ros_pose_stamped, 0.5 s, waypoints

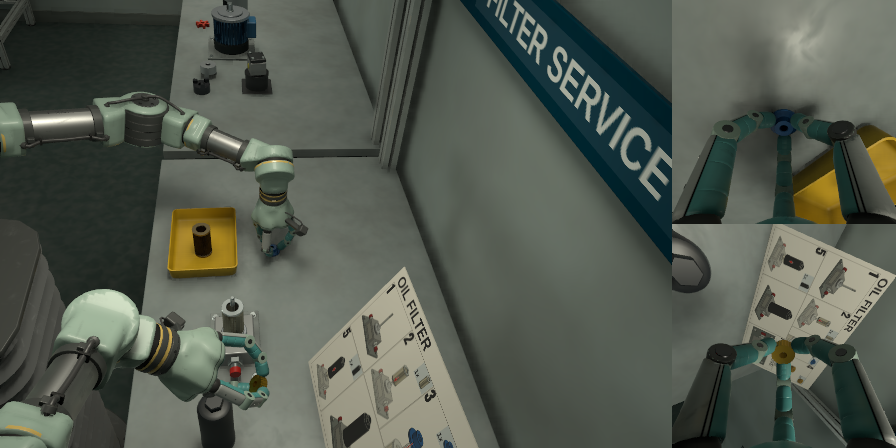R 549 -211 239, 74 0 -67, 67 -12 73, 20, tips 0 -19 145, 16 9 145, -15 8 145. L 623 265 22, 0 0 -100, -39 -92 0, 22, tips 0 17 147, 17 -10 147, -17 -9 147. Base. Camera 521 -607 931, 20 70 -68, 98 -19 10
right_pose: {position: {x: 0.5487, y: -0.2107, z: 0.2389}, orientation: {x: 0.686, y: 0.606, z: 0.303, w: 0.266}}
right_gripper: {position: 0.0200}
right_thumb: {thumb_x: 0.0000, thumb_y: -0.0185, thumb_z: 0.1448}
right_index: {index_x: 0.0158, index_y: 0.0088, index_z: 0.1446}
right_middle: {middle_x: -0.0153, middle_y: 0.0084, middle_z: 0.1450}
left_pose: {position: {x: 0.6228, y: 0.2652, z: 0.0218}, orientation: {x: -0.980, y: 0.198, z: 0.003, w: 0.001}}
left_gripper: {position: 0.0216}
left_thumb: {thumb_x: 0.0000, thumb_y: 0.0174, thumb_z: 0.1467}
left_index: {index_x: 0.0174, index_y: -0.0097, index_z: 0.1469}
left_middle: {middle_x: -0.0167, middle_y: -0.0091, middle_z: 0.1474}
base: {forward: 0.0000, left: 0.0000, turn_left: 0.000}

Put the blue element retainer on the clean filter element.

right_pose: {position: {x: 0.5483, y: -0.2106, z: 0.2394}, orientation: {x: 0.686, y: 0.606, z: 0.304, w: 0.266}}
right_gripper: {position: 0.0052}
right_thumb: {thumb_x: -0.0010, thumb_y: -0.0046, thumb_z: 0.1379}
right_index: {index_x: 0.0006, index_y: 0.0008, index_z: 0.1367}
right_middle: {middle_x: 0.0036, middle_y: -0.0025, middle_z: 0.1331}
left_pose: {position: {x: 0.5954, y: 0.1923, z: 0.1698}, orientation: {x: -0.980, y: 0.197, z: 0.002, w: 0.001}}
left_gripper: {position: 0.0066}
left_thumb: {thumb_x: 0.0000, thumb_y: 0.0088, thumb_z: 0.1427}
left_index: {index_x: 0.0052, index_y: -0.0029, index_z: 0.1410}
left_middle: {middle_x: -0.0044, middle_y: -0.0024, middle_z: 0.1409}
